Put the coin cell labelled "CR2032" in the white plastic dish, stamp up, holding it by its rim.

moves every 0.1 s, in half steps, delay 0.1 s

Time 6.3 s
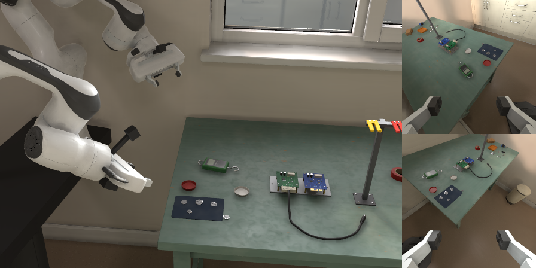C532 R461688503572558539555488417080e326610506 L471690646555553436419515443080e340616688

hold
L502502494
L506506485502502501494
L514516471505504504500
L522524455508506507488
L531532437510508508500
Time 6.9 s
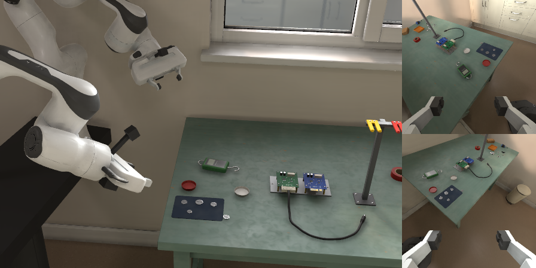C532 R461688503572558539555488417080e326610506 L473692641553556436418515445068e344614687

L536542424512510509494
L540550415512510509500
L540552415512510509493
L540554415512510509500
L539556417511510511494
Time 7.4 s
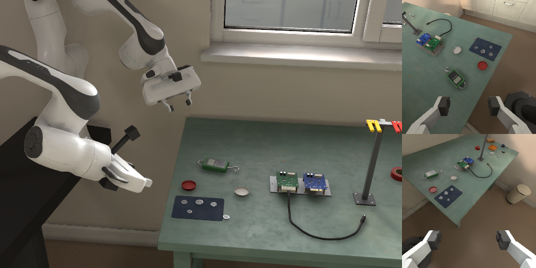C532 R461688503572558539555488417080e326610506 L483705619541568439412513455055e370609677

L539560418513512511500
L538562420513512510493
L538562420512510507500
L538564420512510509494
L536566424512510509500
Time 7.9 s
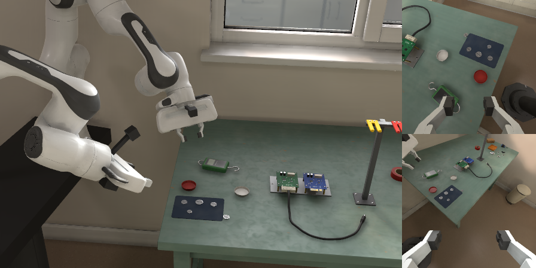C532 R461688503572558539555488417080e326610506 L493722596527579444406508467036e397615664

L538568427512510509495
L536568426510510506500
L535568428510510506500
L531562437510510506500
L527550448509508506500
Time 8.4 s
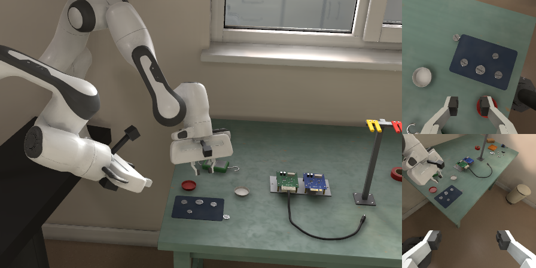C532 R461688503572558539555488417080e326610506 L503741575513587452403502477031e416630649

L518536464507504505500
L513524477504502501500
L508510490500502500500
L503502497
hold
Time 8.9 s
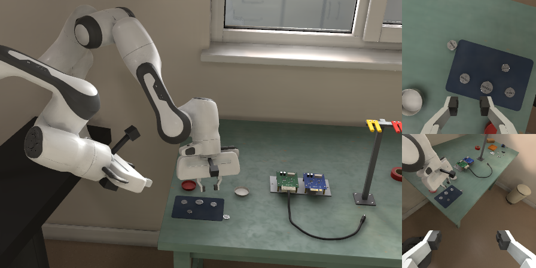C532 R461688503572558539555488417080e326610506 L507749568508589456402500481031e421641641

hold
hold
hold
L505500493
L511502483
L517506468499500502500
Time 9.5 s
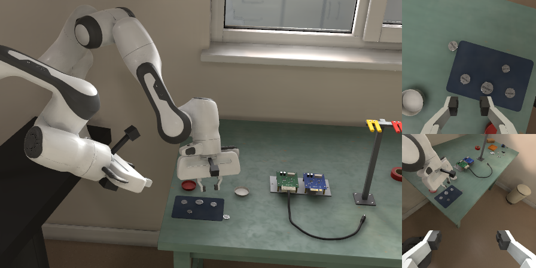C532 R461688503572558539555488417080e326610506 L507749567508589456402500481031e422641641

L524508456499500504500
L533512444499500504500
L538516436497500503500
L534518440
L528518451497500501500
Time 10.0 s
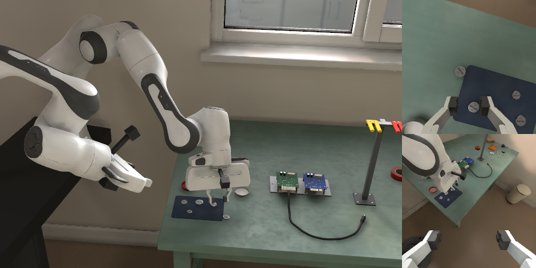C532 R461688503572558539555488417080e326610506 L514752554505589455402496481031e426653634

L521512468
L514510482497498501500
L506504491
L501502496498500499500
L500500500
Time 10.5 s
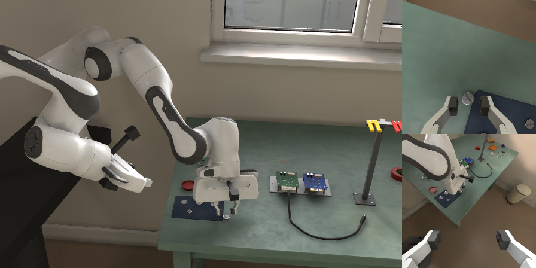C532 R461688503572558539555488417080e326610506 L519755545504589454402494481031e429663630

hold
hold
L500504500
L501510498
L501514498
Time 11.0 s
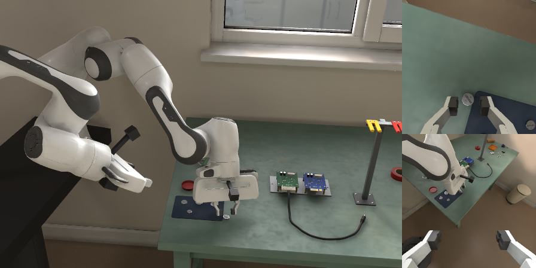C532 R461688503572558539555488417080e326610506 L519755545504588454402495481031e429663630

L501512498500500500469
L500508500
L499506502
hold
hold
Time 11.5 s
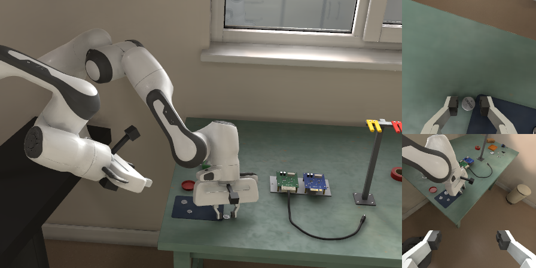C532 R461688503572558539555488417080e326610506 L519758545504588453402495481023e430665630

hold
L500502500
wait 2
L500494500501500498500
L503482503502498494500
L509464514502496490500
L516456530503496486500
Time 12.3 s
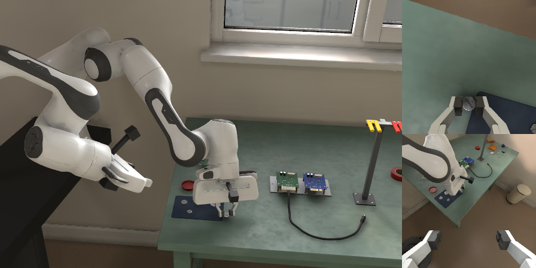C532 R461688503572558539555488417080e326610506 L520755546507589454402498480019e429664630

L529470559503496486500
L538490579503496486500
L547500594505494487500
L543500588505496487500
L536504572503496486500
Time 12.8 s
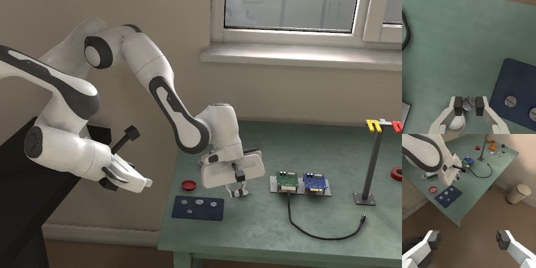C532 R461688503572558539555488417080e326610506 L529750565521588458404512476019e429654635

L530508559503494486500
L519512540504496489500
L510510523503498493500
L505508510
hold
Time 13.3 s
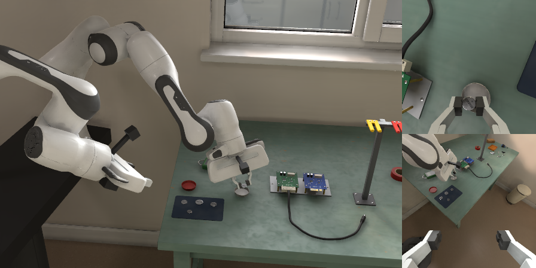C532 R461688503572558539555488417080e326610506 L535752577531586461406522473019e431653640

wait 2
L500500500
hold
L500504500
L499508497500500500505
L499512497
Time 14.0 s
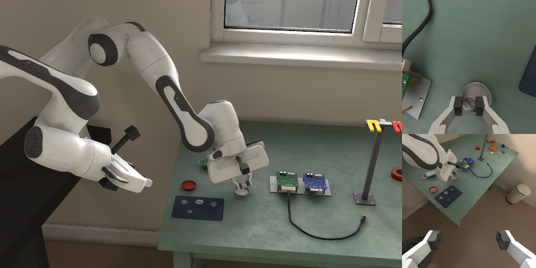C532 R461688503572558539555488417080e326610506 L535753577531586461406522473019e431654640

L499512497
L500510500
L500508500500500500510
L500504500500500500504
L500502500
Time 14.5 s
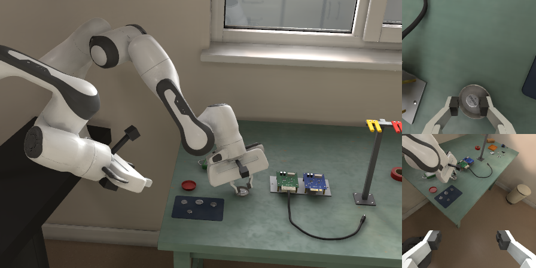C532 R461688503572558539555488417080e326610506 L535756577531586461406522473029e432655639

hold
hold
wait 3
L500494500
L500484500
L500468500
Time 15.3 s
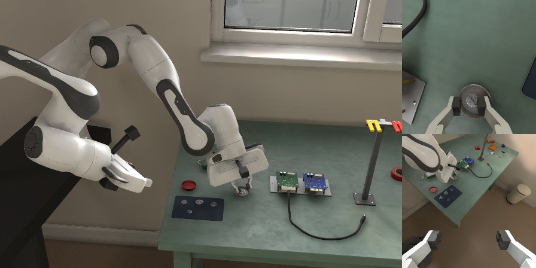C532 R461688503572558539555488417080e326610506 L535756577531586461406522473023e432655639

L500458500500500500529
L499444502
L499438504500500500540
L500440504500500500540
L497456503502500501540
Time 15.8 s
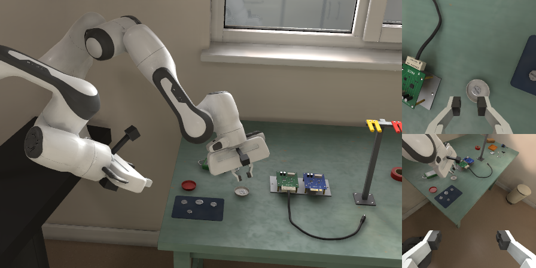C532 R461688503572558539555488417080e326610506 L535742578532586460406522473033e428648641

L499470504500500500525
L499478502500500500500
L501492503
hold
hold
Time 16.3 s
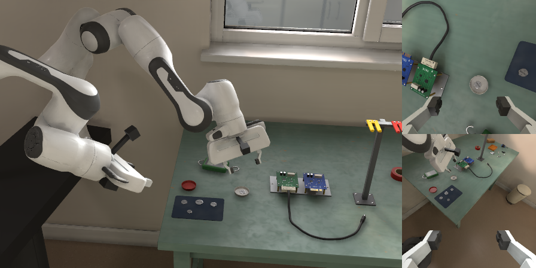C532 R461688503572558539555488417080e326610506 L535735578532586461406522473080e425643642

hold
hold
hold
hold
hold
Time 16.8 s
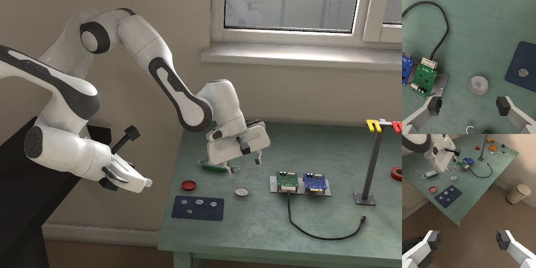C532 R461688503572558539555488417080e326610506 L535735578532586461406522473080e425643642

hold
hold
hold
hold
hold
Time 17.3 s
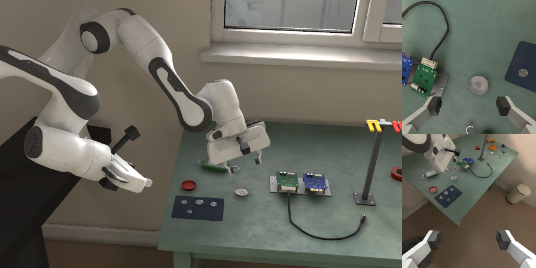C532 R461688503572558539555488417080e326610506 L535735578532586461406522473080e425643642

done
